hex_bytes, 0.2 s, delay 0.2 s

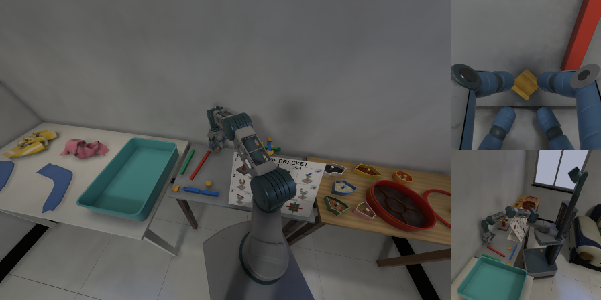R -56 758 719, 2 100 2, -56 0 83, 43, tips 0 -31 158, 30 0 158, 0 31 157, -31 0 158. Base. Head -15 48. Camera 1552, 0 74 67, 100 0 0

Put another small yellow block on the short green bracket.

8078048497EB7F17FDC5180083F7EC7B38007F18007CA7ED84A8007F1800800800800800
